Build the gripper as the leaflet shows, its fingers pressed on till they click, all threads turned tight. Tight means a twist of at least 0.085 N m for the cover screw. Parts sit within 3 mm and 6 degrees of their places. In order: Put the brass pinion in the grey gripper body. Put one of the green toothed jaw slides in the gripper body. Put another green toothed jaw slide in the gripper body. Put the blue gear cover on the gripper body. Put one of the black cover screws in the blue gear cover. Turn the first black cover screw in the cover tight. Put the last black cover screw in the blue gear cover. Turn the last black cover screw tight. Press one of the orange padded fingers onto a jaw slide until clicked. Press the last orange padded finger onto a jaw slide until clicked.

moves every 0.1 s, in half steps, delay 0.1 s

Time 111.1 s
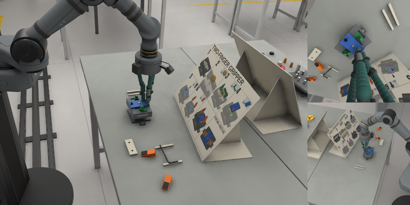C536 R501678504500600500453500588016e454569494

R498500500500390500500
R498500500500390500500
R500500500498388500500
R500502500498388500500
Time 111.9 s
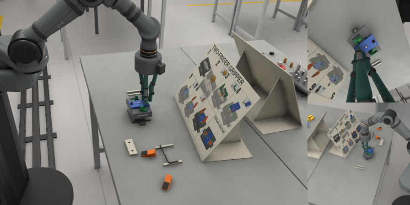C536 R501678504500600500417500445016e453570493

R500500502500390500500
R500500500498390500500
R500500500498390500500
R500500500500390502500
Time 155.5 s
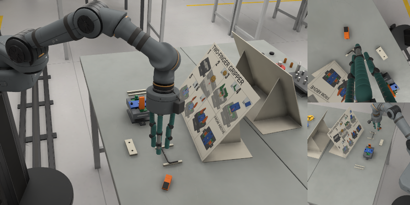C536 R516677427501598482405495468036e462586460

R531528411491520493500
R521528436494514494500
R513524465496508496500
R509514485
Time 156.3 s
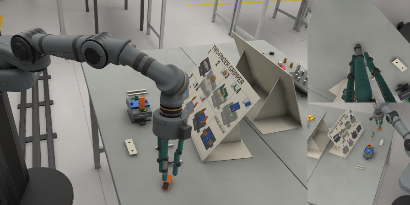C536 R520683413502597478402497480036e466602455

hold
R502512500490502503500
R504526502482504505500
R506532506484504505500
R504532502490502503500
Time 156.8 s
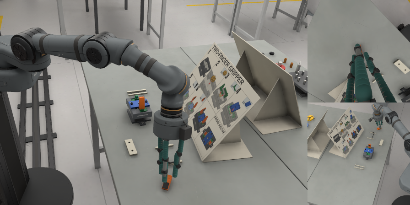C536 R521687413499595469402493482036e469605458

R500528498
R500522498
R500512500
hold
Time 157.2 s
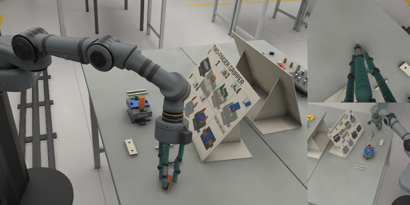C536 R521692413498595468402492482036e469608459

hold
R500500498500500500485
hold
hold
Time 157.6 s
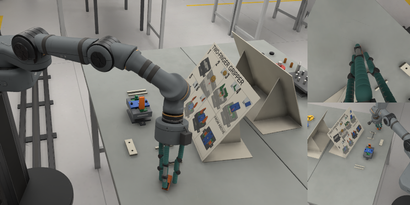C536 R521692413498595468402492482034e469608459

hold
hold
R500500500
R500500500500500500494
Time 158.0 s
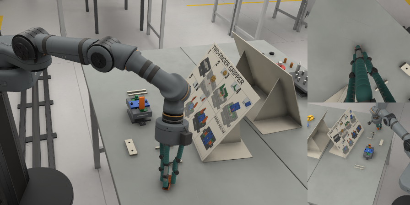C536 R521692413498595468402492482025e469608459

hold
hold
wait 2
R500478500
R496460504
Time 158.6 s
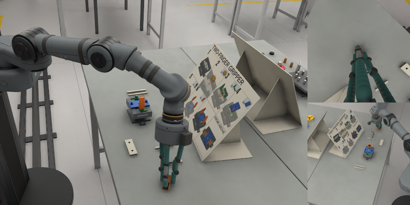C536 R521691413498595467402492482024e469606459

R480460524e478434504
R461472543
R450482550
R448500552
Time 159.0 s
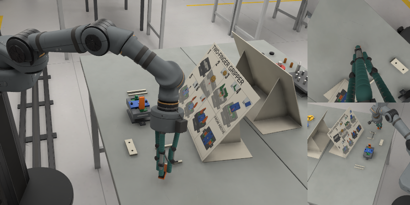C536 R514684420499594467402493482024e463590461

R457518546
R474528528
R487532513
R496532504
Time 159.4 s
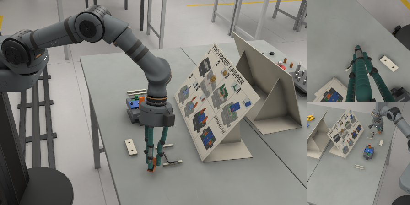C536 R508689427498594467402492482024e461586463

R500524502
R500510500
R500502500
hold
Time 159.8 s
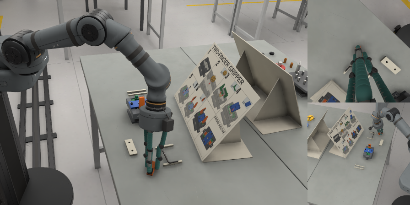C536 R508692427498595467402492482024e462588463

hold
R500500500500500500513
hold
hold
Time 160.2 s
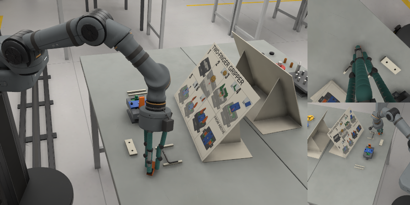C536 R508692427498595468402492482029e462588463

hold
hold
hold
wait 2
R500482500
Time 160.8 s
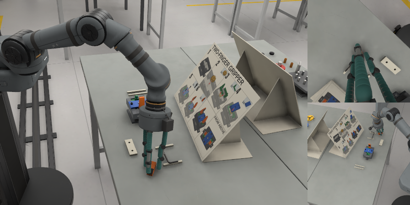C536 R508692427498595468402492482038e462588463

R498466498506500500500
R495464486528498500500
R492476473548496500500
R496494474546496496500
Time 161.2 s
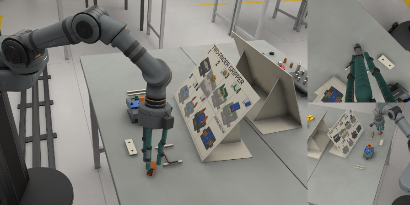C536 R507685424498599485402495480038e458587455

R499510486532496495500
R500510498516498499500
hold
R500502500
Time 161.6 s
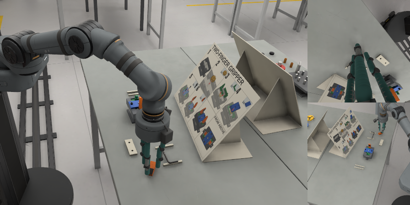C536 R507686423500600500402500478038e458592448

hold
hold
hold
R502516500500498500500
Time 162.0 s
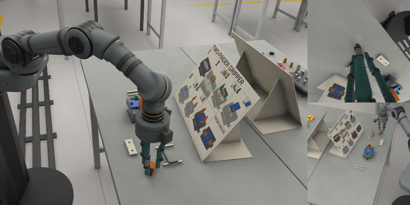C536 R507687422500600500402500478038e457592448

R504532498500496500500
R504538498500496500500
R504530498
R500516500
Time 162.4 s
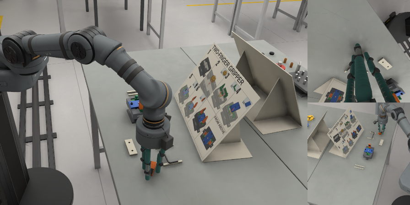C536 R507694422500600500403500476038e459596447

R500504500
hold
R500500500500500500483
hold
R500500500
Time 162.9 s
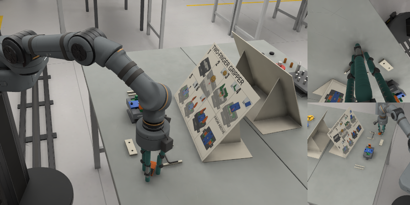C536 R507694422500600500403500476036e459597447

hold
hold
R500500500500500500493
hold
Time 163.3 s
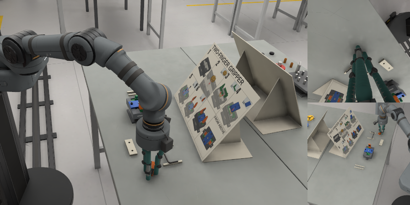C536 R507694422500600500403500476024e459597447

hold
R500480502500498500500
R498456506500492500500
R492438527502470500500
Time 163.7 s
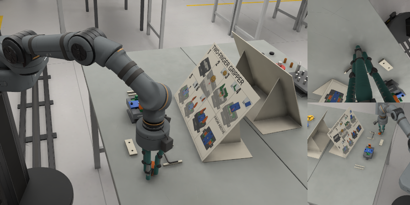C536 R507690422501600500404500474024e458593448

R484432553504444502500
R480440574506422502500
R475452586508408501500e474446532
R473456592508400501500e473454534
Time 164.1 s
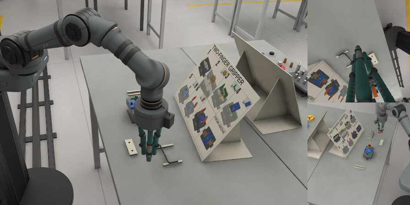C536 R504678434501600503424502435024e453579455

R473456592510398499500
R473458594510398499500
R473458594512398497500
R475458594512398495500
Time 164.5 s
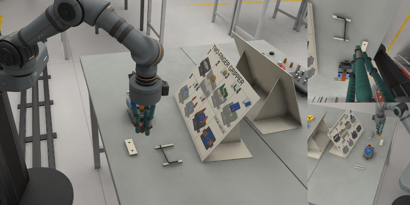C536 R499669454499600508490508401024e446570463

R473460592512400495500
R474472596511398493500
R474484600511398491500
R474494600513400489500
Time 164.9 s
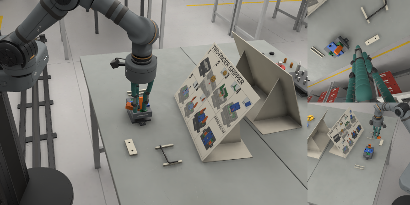C536 R493661474497599514561513422024e441563471

R472498603513400489500
R472500603513402487500
R472500603513400485500
R474500600515400483500
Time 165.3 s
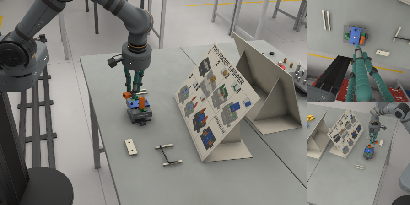C536 R487661496494598519599509486024e439561480

R474500598515404483500e491502533
R474506596515408483500
R475516588515414483500
R483532566511436485500
